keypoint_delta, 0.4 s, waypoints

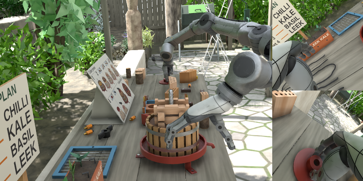R 161 581 2103, 0 100 0, 15 0 99, 27, tips 15 29 134, 27 74 135, 6 72 134, -11 44 64. L 138 399 782, -3 100 1, 99 3 -13, 104, tips 7 27 126, 25 -129 125, 7 -129 125, -12 -129 121. Base. Camera 602, -2 29 96, 100 7 0

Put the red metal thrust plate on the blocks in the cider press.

R499439496503499515498499485t503533487i497481494m500486494r500501497 L499499500501501500501501500t500499500m500500500r500499500 B500500500
